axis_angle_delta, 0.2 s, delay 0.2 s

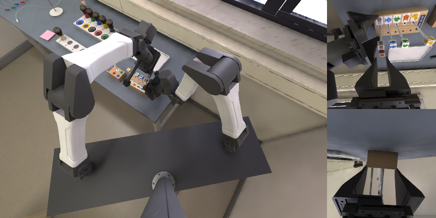R 424 -4 45, 60 66 -45, -74 68 0, 69. L 445 -9 162, 31 -28 -91, 67 74 0, 23. Camera 11 -10 741, 38 -6 -92, -17 -99 0

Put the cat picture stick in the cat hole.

right position: 0.0 0.0 0.0; gripper: 5.9
left position: 0.1 0.1 -0.9; rotation: 0.33 0.25 0.91 0.2
